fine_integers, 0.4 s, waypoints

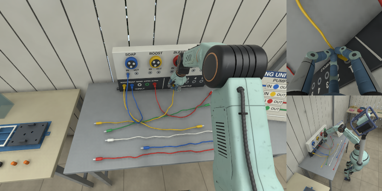R 632 -68 64, 21 -1 -98, 96 16 21, 1, tips 0 -9 146, 11 3 148, -5 1 147. Base. Head -6 49. Camera 49 202 676, 66 -7 -75, -10 -99 0
63157,-6826,6397,19236,22604,2014,61,0,-879,14561,1101,275,14757,-471,75,14682,0,0,0,-1020,8510

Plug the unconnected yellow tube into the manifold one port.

64409,-6862,6462,19201,22577,2046,2638,0,1203,13166,-2041,-1220,12228,2434,-1347,12176,2,-3,-1,-1029,8508
